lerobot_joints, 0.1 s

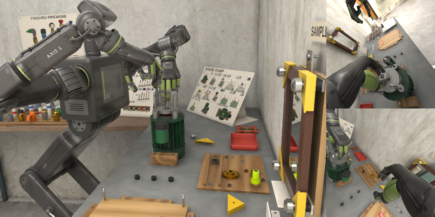R joints 118 84 -82 115 118 -74 6, 373 -283 344, 1 25 -97, 81 56 15, 43, tips 15 18 124, 24 75 125, 6 76 126, -10 40 66, -22 40 60. L joints 122 38 -101 128 101 -48 24, 329 5 245, 0 0 -100, -37 93 0, 18, tips 15 -28 125, 24 -62 126, 7 -61 125, -10 -43 56, -22 -42 51. Torso joints 325. Base. Camera 724 -1034 487, -36 90 -25, 93 36 -5
{"right_j1.pos": 118.2, "right_j2.pos": 84.4, "right_j3.pos": -82.1, "right_j4.pos": 115.0, "right_j5.pos": 118.0, "right_j6.pos": -74.4, "right_j7.pos": 6.2, "right_grip.pos": 44, "right_thumb_x.pos": 15.0, "right_thumb_y.pos": 18.1, "right_thumb_z.pos": 124.3, "right_index_x.pos": 23.8, "right_index_y.pos": 75.4, "right_index_z.pos": 125.4, "right_middle_x.pos": 5.9, "right_middle_y.pos": 75.9, "right_middle_z.pos": 125.6, "right_ring_x.pos": -9.9, "right_ring_y.pos": 40.0, "right_ring_z.pos": 65.9, "right_little_x.pos": -21.8, "right_little_y.pos": 39.5, "right_little_z.pos": 59.6, "left_j1.pos": 122.0, "left_j2.pos": 37.9, "left_j3.pos": -100.6, "left_j4.pos": 127.9, "left_j5.pos": 101.2, "left_j6.pos": -47.8, "left_j7.pos": 24.2, "left_grip.pos": 19, "left_thumb_x.pos": 15.4, "left_thumb_y.pos": -28.2, "left_thumb_z.pos": 125.1, "left_index_x.pos": 24.1, "left_index_y.pos": -61.7, "left_index_z.pos": 126.0, "left_middle_x.pos": 6.5, "left_middle_y.pos": -61.0, "left_middle_z.pos": 125.1, "left_ring_x.pos": -10.1, "left_ring_y.pos": -43.5, "left_ring_z.pos": 55.6, "left_little_x.pos": -22.1, "left_little_y.pos": -41.5, "left_little_z.pos": 50.8, "t1.pos": 324.7, "forward.pos": 0.0, "left.pos": 0.0, "turn_left.pos": 0.0}

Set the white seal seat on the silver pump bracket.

{"right_j1.pos": 118.3, "right_j2.pos": 84.4, "right_j3.pos": -82.1, "right_j4.pos": 115.1, "right_j5.pos": 118.0, "right_j6.pos": -74.3, "right_j7.pos": 6.2, "right_grip.pos": 44, "right_thumb_x.pos": 15.3, "right_thumb_y.pos": 17.7, "right_thumb_z.pos": 124.2, "right_index_x.pos": 23.8, "right_index_y.pos": 75.3, "right_index_z.pos": 125.3, "right_middle_x.pos": 5.9, "right_middle_y.pos": 75.9, "right_middle_z.pos": 125.6, "right_ring_x.pos": -9.9, "right_ring_y.pos": 39.9, "right_ring_z.pos": 65.9, "right_little_x.pos": -21.7, "right_little_y.pos": 39.6, "right_little_z.pos": 59.7, "left_j1.pos": 122.0, "left_j2.pos": 38.0, "left_j3.pos": -100.6, "left_j4.pos": 127.9, "left_j5.pos": 101.2, "left_j6.pos": -47.8, "left_j7.pos": 24.2, "left_grip.pos": 3, "left_thumb_x.pos": 16.6, "left_thumb_y.pos": -38.9, "left_thumb_z.pos": 122.7, "left_index_x.pos": 22.8, "left_index_y.pos": -54.7, "left_index_z.pos": 124.0, "left_middle_x.pos": 6.4, "left_middle_y.pos": -57.7, "left_middle_z.pos": 123.8, "left_ring_x.pos": -10.2, "left_ring_y.pos": -43.7, "left_ring_z.pos": 55.4, "left_little_x.pos": -21.6, "left_little_y.pos": -41.6, "left_little_z.pos": 51.2, "t1.pos": 324.7, "forward.pos": 0.2, "left.pos": -0.1, "turn_left.pos": 0.0}
